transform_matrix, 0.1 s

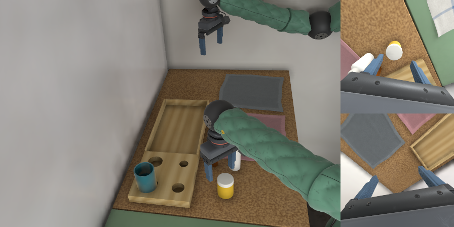R 829 114 244, 0 0 -100, 0 100 0, 110. L 491 570 105, 0 1 -100, 30 95 1, 74. Base. Camera 80 1180 875, 56 -58 -59, -76 -64 -10
right matrix: -1.000 0.000 0.002 0.829 0.000 1.000 0.002 0.114 -0.002 0.002 -1.000 0.244; gripper: 0.110
left matrix: -0.953 0.302 0.003 0.491 0.302 0.953 0.006 0.570 -0.001 0.006 -1.000 0.105; gripper: 0.074
base: 0.000 0.000 0.000

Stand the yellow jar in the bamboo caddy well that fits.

right matrix: -1.000 0.000 0.002 0.830 0.000 1.000 0.001 0.114 -0.002 0.001 -1.000 0.244
left matrix: -0.956 0.294 -0.002 0.479 0.294 0.956 0.002 0.562 0.002 0.001 -1.000 0.102
